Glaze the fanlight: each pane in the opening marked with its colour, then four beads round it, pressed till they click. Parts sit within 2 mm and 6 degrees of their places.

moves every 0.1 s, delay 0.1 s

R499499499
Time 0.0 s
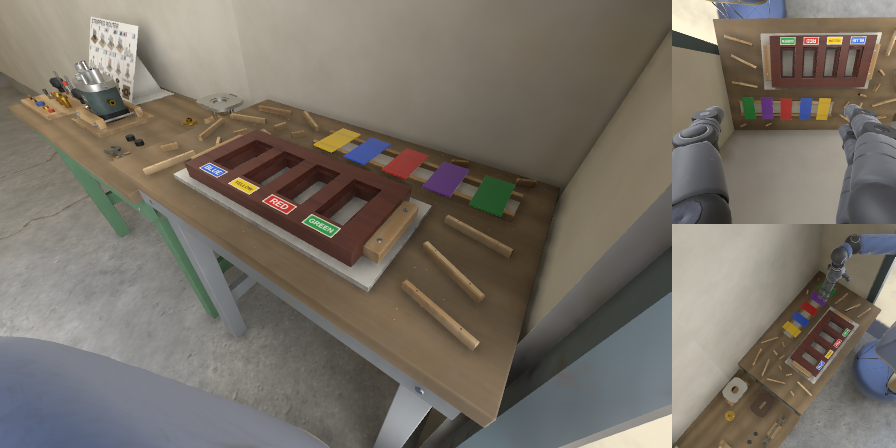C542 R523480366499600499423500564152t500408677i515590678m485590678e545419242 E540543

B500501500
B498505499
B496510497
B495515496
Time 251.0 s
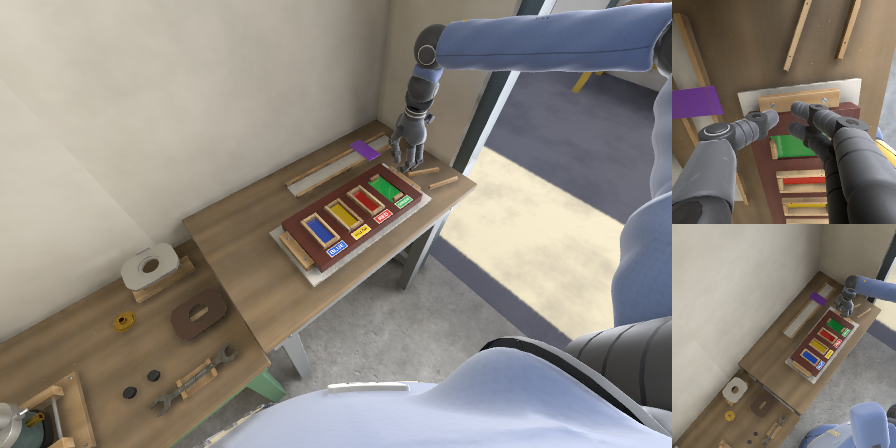C552 R558660438497600505546506411016t500480676i515519677m485518678e636540366 E487553

R549501517505517501500e526505480
R540505514503512501500
R530507511502507501500e513513490
R517510506e507515495
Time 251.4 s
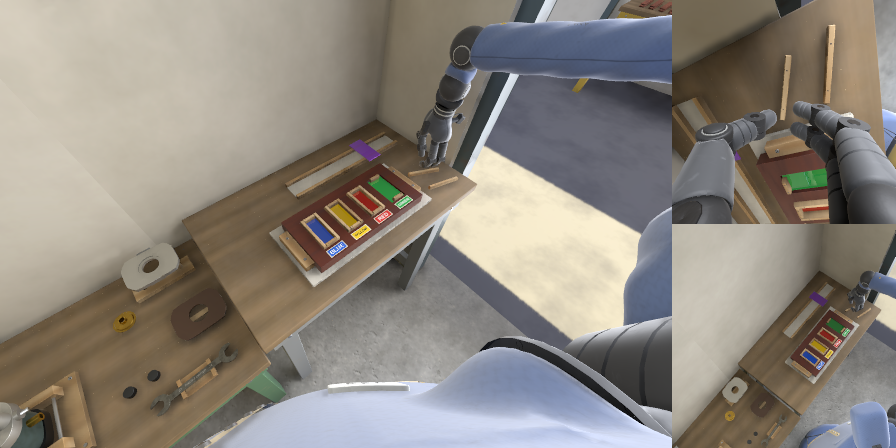C552 R578662446496599511526511404019t500479676i515521678m485520678e647542358 E487553

R507509502501501499500
R500504500
hold
hold
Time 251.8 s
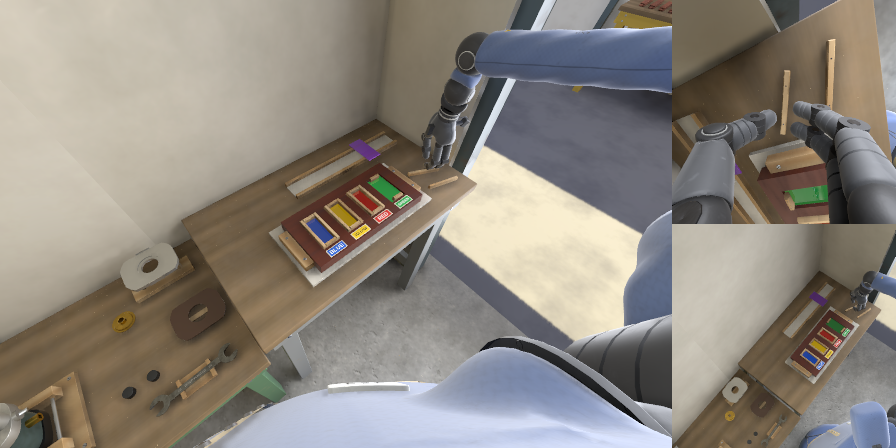C552 R581666447497599512524512404019t500479676i515521678m485520678e649545356 E487553

hold
R499505500
R498512502
R498518502
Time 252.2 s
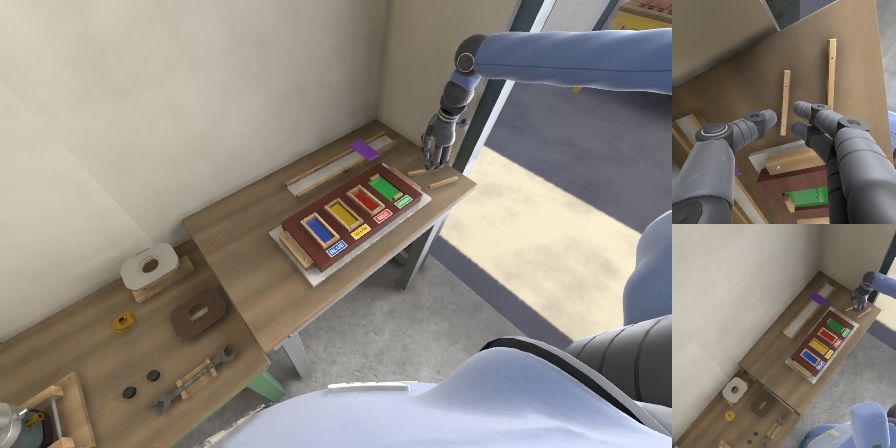C552 R581667448497599512524512404019t500479676i515521678m485520678e649546357 E487553

R498520502
R499519500
R499515499
R499510499
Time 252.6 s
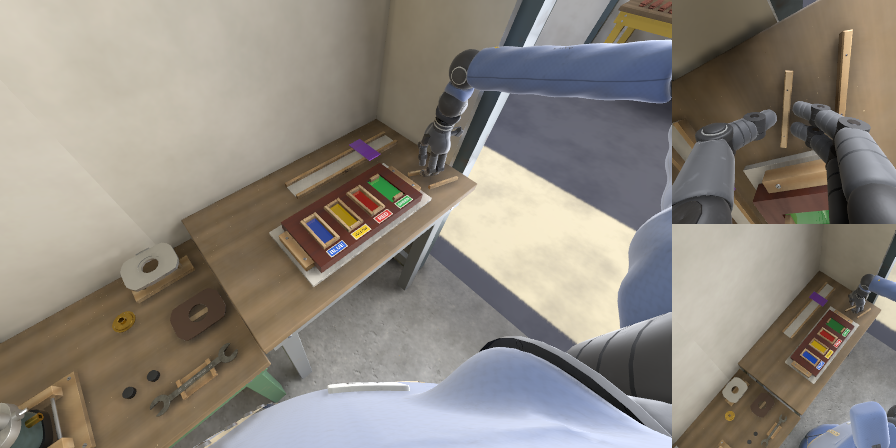C552 R581676448497599511524512404019t500479676i515521678m485520678e646550359 E487553

R499504499
R499501499
hold
Rm500501501
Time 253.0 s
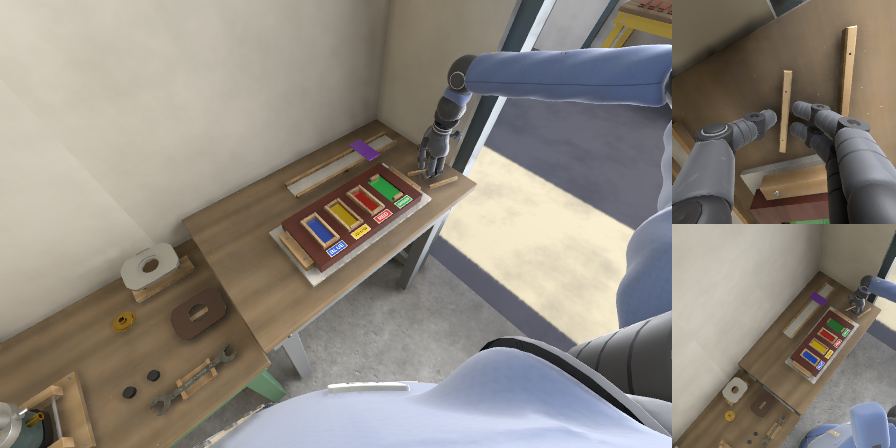C552 R581678449497599512524512404019t500479676i515520677m485520677e646551359 E487553

hold
Rt500503501i500497501m500498501
Rt500504501i500496501m500496501
hold
Rt500505500i500495500m500495500
Rt500506500i500495500m500495500
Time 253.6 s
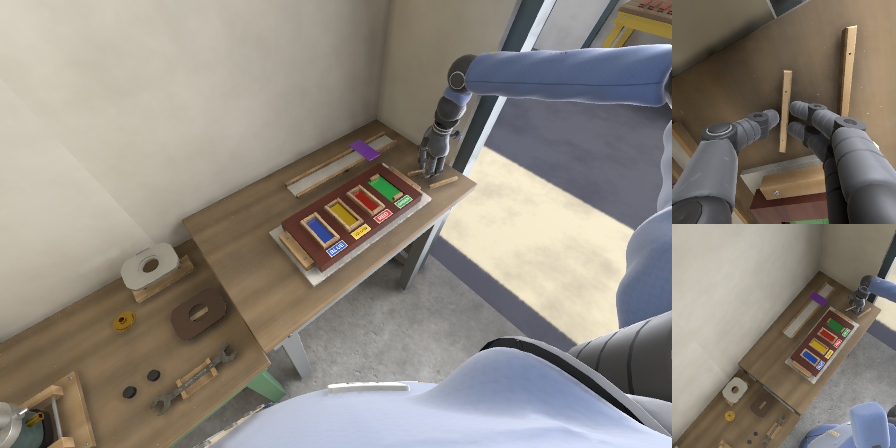C552 R581678449497599511524512404012t500482677i515516678m485516678e646551360 E487553

Rt500506500i500495500m500495500
Rt500502499i500499500m500499500
Rt500505497i500497498m500497498
Rt500509495i500494497m500494497
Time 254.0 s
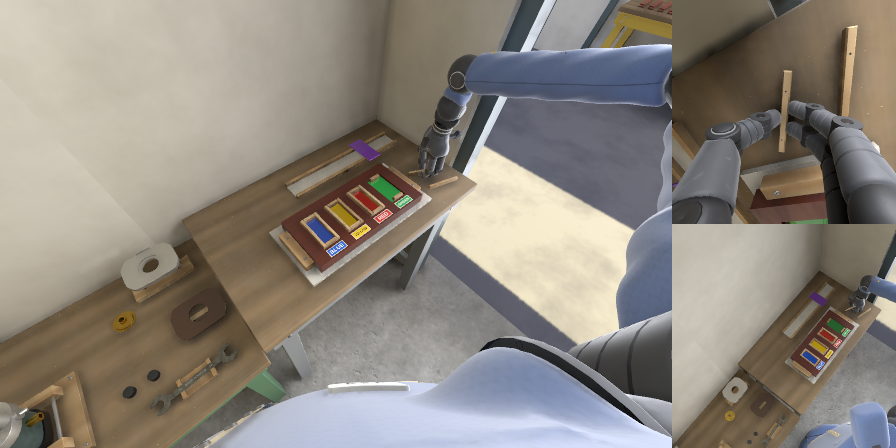C552 R581678449497599511524512404007t500485677i515514678m485514678e646551360 E487553

Rt500510495i500493497m500493497
R499498499
R500492499
R500484498
